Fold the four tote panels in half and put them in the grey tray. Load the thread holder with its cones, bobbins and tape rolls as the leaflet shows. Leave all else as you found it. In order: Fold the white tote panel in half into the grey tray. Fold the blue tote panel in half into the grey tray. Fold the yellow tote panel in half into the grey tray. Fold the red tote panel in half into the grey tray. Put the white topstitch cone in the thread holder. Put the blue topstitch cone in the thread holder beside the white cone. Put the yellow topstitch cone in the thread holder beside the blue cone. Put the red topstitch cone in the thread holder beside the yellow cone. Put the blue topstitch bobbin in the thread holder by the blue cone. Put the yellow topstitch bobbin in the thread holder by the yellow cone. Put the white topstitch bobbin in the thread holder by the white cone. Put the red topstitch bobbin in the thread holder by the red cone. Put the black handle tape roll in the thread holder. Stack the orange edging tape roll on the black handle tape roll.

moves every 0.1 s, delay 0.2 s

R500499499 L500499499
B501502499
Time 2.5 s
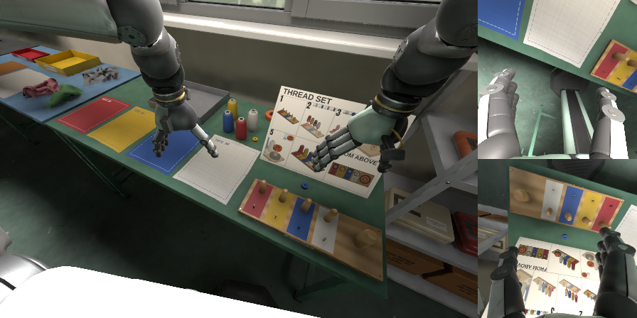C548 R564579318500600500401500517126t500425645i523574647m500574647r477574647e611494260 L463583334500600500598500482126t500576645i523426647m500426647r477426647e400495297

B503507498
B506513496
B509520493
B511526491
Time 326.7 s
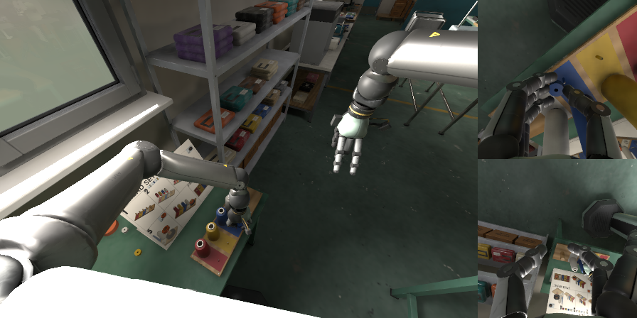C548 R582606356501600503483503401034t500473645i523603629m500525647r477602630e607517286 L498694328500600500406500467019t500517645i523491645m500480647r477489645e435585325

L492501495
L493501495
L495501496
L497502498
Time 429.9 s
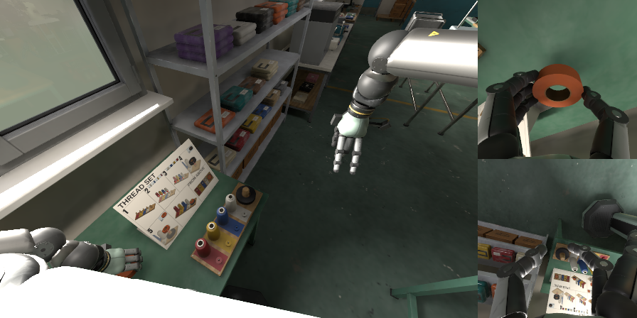C548 R582606357501600503483503401034t500473645i523603629m500525647r477602630e608517287 L402675283496599511406499467072t500546645i523463647m500456647r477462646e354551252

L534489515501506500500
L536489519500507500500
L536490522500507500500
L537491524501506500500e522520556
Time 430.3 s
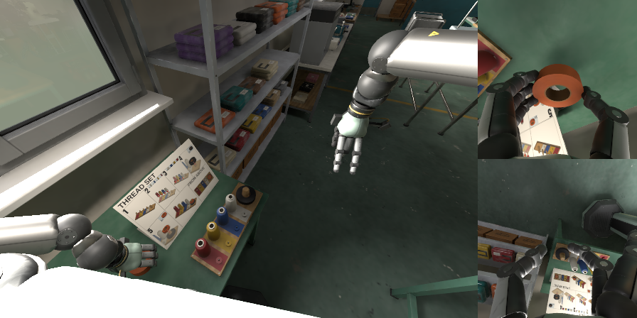C548 R582606357501600503483503401034t500473645i523603629m500525647r477602630e608517287 L417670288497599512403500476072t500546645i523463647m500456647r477462646e357559267

L536492525501506501500
L535492526501507501500
L535494525500506500500
L533495524500506500500
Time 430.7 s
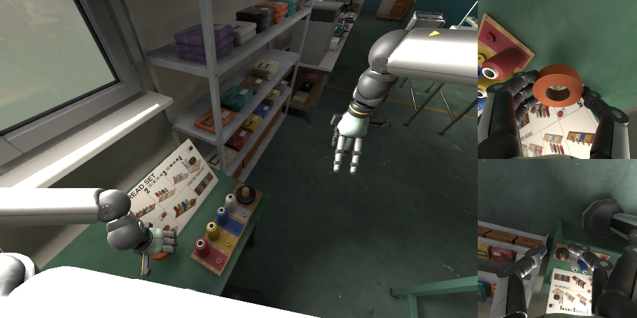C548 R582606357501600503483503401034t500473645i523603629m500525647r477602630e608517286 L432666299498599513401499486072t500546645i523463647m500456647r477462646e368566290

L532496524501505500500
L531497524502504500500
L531497524502504500500e532496532
L529498524502503500500e533491530
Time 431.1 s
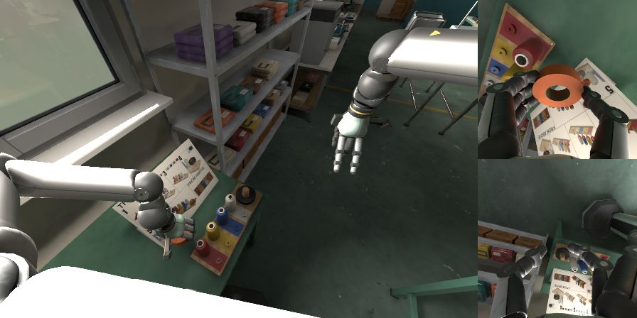C548 R582605356501600503483503401034t500473645i523603629m500525647r477602630e608517286 L447664311499599514400500494072t500546645i523463647m500456647r477462646e381570305

L530497526502503500500e532486529
L529497526502504500500e532489524
L529497527502504500500e529495519
L528498526502503500500e527498516
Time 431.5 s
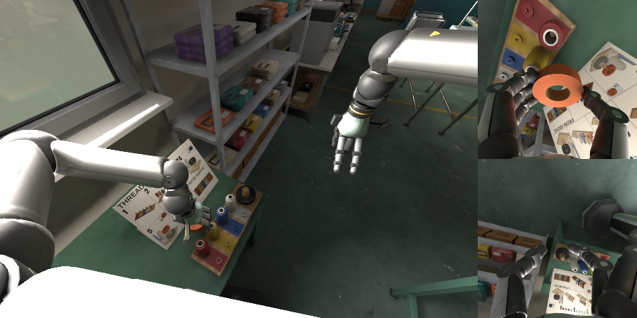C548 R582606356501600503483503401034t500473645i523603629m500525647r477602630e608517286 L460664322499599517400499500072t500546645i523463647m500456647r477462646e395565317

L528498526502503500500
L529499527502504500500
L529499527502504499500
L528499527502503499500
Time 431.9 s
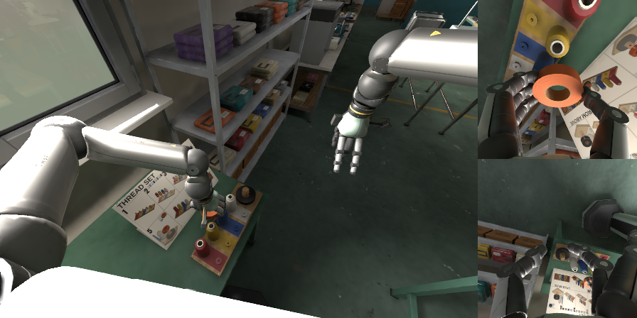C548 R582606356501600503483503401034t500473645i523603629m500525647r477602630e608517286 L473663334500598520400499505072t500546645i523463647m500456647r477462646e407564324

L530500529503502500500
L531501529502502500500
L532502530502502500500e533501508
L533503530502502499500e535499507
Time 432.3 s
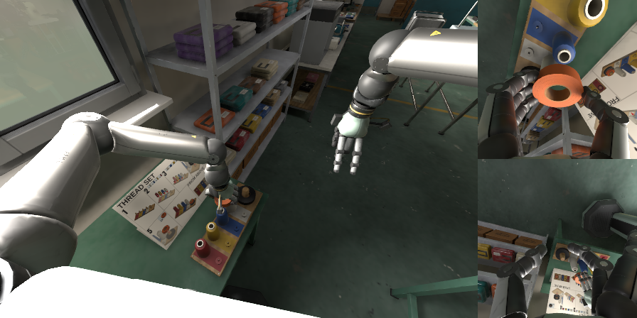C548 R582606356501600503483503401034t500473645i523603629m500525647r477602630e608517286 L486663347501597522400499509072t500546645i523463647m500456647r477462646e420565328

L530504528502502499500e534501505
L526505526502502500500e529507502
L521508521502501500500e526512500
L517513517502501499500e521515498
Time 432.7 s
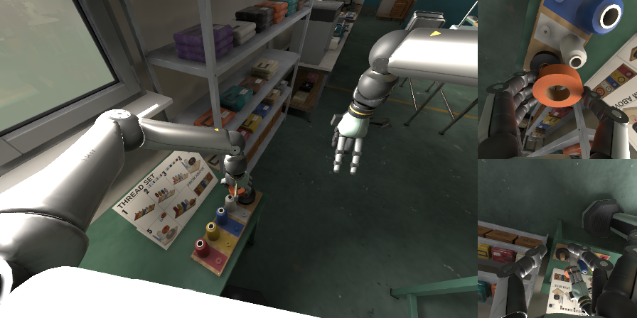C548 R582606356501600503483503401034t500473645i523603629m500525647r477602630e607517285 L500665360502597524401499512072t500546645i523463647m500456647r477462646e434566330

L511521511e517516497
L505528506
L501526502
L499518499
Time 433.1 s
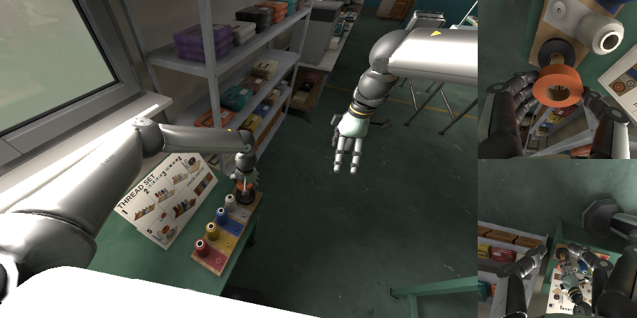C548 R582606356501600503483503401034t500473645i523603629m500525647r477602630e607517285 L507673367503597525401499513072t500546645i523463647m500456647r477462646e442573328

L499508498
hold
hold
hold
